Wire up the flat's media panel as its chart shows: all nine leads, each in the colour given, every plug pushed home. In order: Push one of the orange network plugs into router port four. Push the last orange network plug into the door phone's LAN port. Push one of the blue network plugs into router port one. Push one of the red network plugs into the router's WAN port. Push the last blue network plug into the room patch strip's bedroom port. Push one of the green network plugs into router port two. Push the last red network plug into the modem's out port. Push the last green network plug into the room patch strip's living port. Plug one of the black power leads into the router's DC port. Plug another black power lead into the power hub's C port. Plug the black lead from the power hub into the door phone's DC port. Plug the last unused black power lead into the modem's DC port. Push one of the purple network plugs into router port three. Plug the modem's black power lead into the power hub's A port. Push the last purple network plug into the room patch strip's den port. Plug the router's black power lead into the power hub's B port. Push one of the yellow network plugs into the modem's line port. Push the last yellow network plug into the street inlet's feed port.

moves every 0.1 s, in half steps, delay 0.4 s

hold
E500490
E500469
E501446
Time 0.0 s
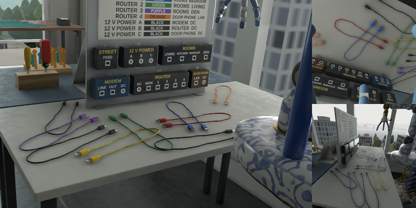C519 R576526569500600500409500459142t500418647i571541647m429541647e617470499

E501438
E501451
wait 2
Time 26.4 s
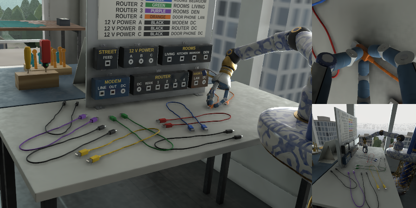C519 R574623634464580451548560564012t500490646i514507646m486507646e649543611

R495470480t500504498i487496494m512496494e509476492
R496480484e506484495
R498490493e502494499
Rm512496494
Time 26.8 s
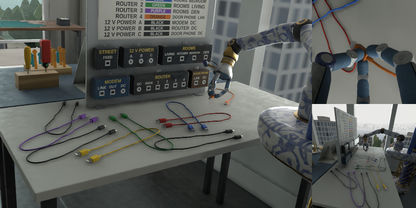C519 R573611631464580452548560564008t500492644i513505646m487505646e652534609

hold
Ri487497493
R501498498t500505497i484495491m515495492
R495494494500510500500t500508496i480493488m519492489
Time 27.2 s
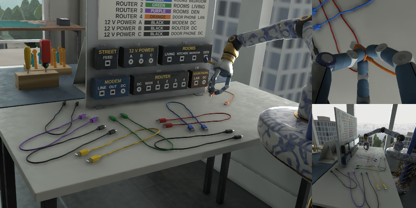C519 R572607628464580452548560564007t500493644i513505646m487505646e653530608

R490490493500522500500t500508495i479493487m520492488
R486486492499532502500i478492486m521492487
R484484489497542503500t500508495i477492485m522491486
R484486491497548503500i476491484m523491485
R483488493497548503500t500508496i475491484m524491485e530464477
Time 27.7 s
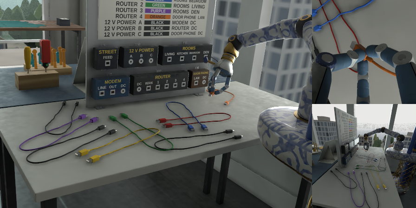C519 R572607628463580453550560562006t500494643i512504646m487505645e654529608

R483488495499548504500e523464478
R484490497499548502500e514458475
R485492500499548502500i475492484
R485494502499546504500
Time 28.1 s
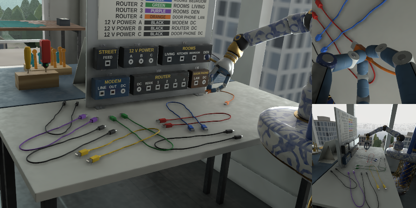C519 R568604626449579465565562544005t500495642i512504645m487505645e660521604

R486498504499546504500t500507496m525492485
R484500506499546504500i474492483m525492484
R486500506499548502500
R488502507499548502500
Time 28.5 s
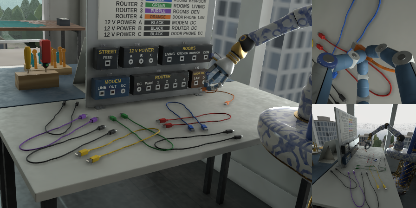C519 R564602626439578486576563517005t500495643i512504645m487505645e663513599

R487504509501546502500
R488506511502546501500i474493483
R489506509502548501500
R489506509502548501500m525492484
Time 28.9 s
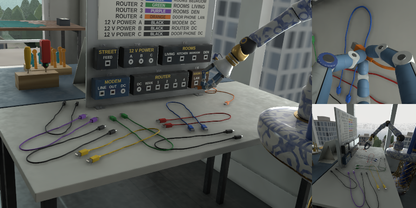C519 R560602628436576508575565489005t500495643i512504645m488505645e657503594

R490508512502548501500t500506497i473493483
R490508514502548501500e408482465
R487508515502548501500
R485508514502546499500m526491483
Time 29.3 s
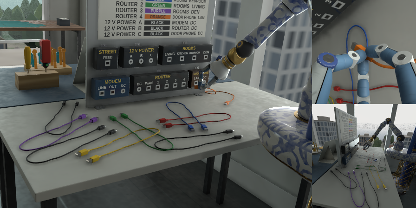C519 R558603631441575531565566463004t500495643i512504645m488505645e644496589

R487508517502542499500t500505497
R485508514502534499500i473494482
R485510516501522498500
R487510517501510498500
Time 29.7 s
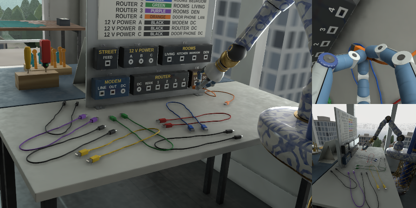C519 R556605635455573551546568443004t500496643i511504645m488505645e626492582

R491506510
R498500501500500500500t500504498
hold
R500500500m526491482
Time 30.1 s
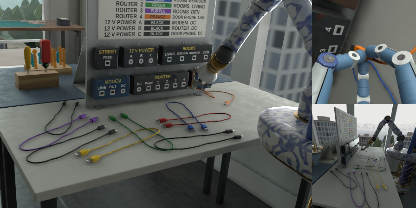C519 R553606640469572562530569434004t500496643i511504645m488505645e613494579

hold
hold
R498502501507506504500t500504498
R496504501514512510500i472495482
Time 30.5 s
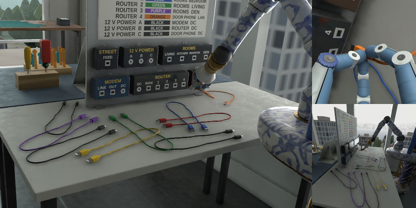C519 R552607641470573562530569434004t500495643i511504645m488505645e612495579

R496504501517512513500t500503498
R495502503518512511500
R495504503518512511500
R496504501517512513500t500510493i478490485m522489486
R496504501517512513500
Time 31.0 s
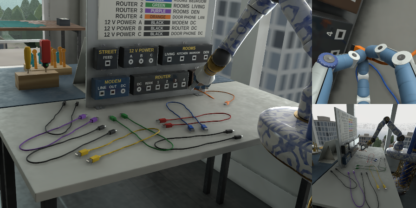C519 R552608641471568567524573436004t500495643i511504645m488505645e611497581

R496506501516512511500
R496506501516512511500t500508495i477491485
R498504501518512511500t500508495i478492485
R497504503518512511500e479538515
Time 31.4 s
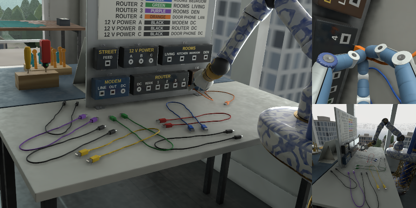C519 R551608642471556578512582445004t500495643i511504645m488505645e608502584

R495504503518512511500e487544523
R497504503518512511500e492550527
R497506503518512511500e494552527
R495506503517512513500e493556525
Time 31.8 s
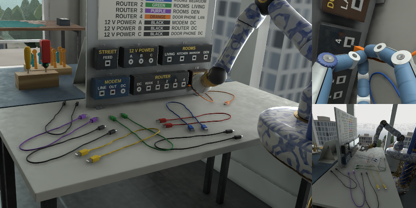C519 R550609643474544586499589455003t500496642i512502645m489505645e603509586

R495504503518512511500e495554524
R497504503514510508500
R497502503508506507500e499532512
R497500503505502504500
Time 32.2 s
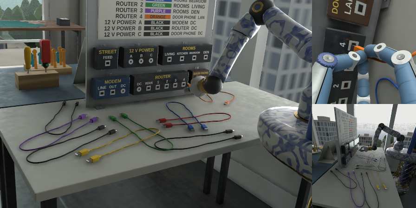C519 R549610644480530593488594467003t500496642i512502645m489505645e601519591

R499500504e509514511
R497500503
R496500505
R496500507
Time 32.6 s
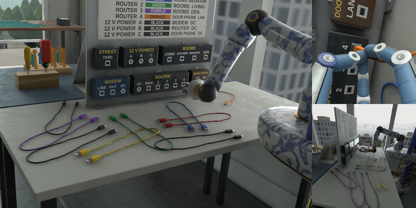C519 R548610644485520597479595477003t500496642i512502645m489505645e600529595

R495500509
R495500509
R495500509
R493498508
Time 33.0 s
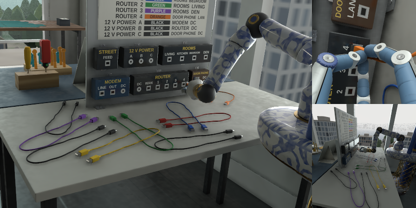C519 R548610645485519597478595478003t500496642i512502645m489505645e601531597

R493498508
R496500505
hold
R499500502
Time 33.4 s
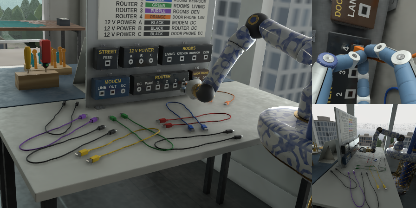C519 R546610647485519597479595478003t500496642i512502645m489505645e601531597

hold
hold
hold
R499500502
